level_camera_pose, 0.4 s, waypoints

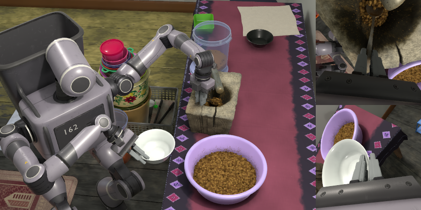R -121 1324 1119, 70 66 -27, -64 40 -66, 11. L 110 1339 1440, -6 100 -6, 70 -1 -71, 13. Camera 1492, -4 68 73, 100 5 0
R470831530570566473436540434011 L528835610494600494570499429013

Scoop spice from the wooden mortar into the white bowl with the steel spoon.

R470831530570566473437541434000 L528834610503600503570500429000
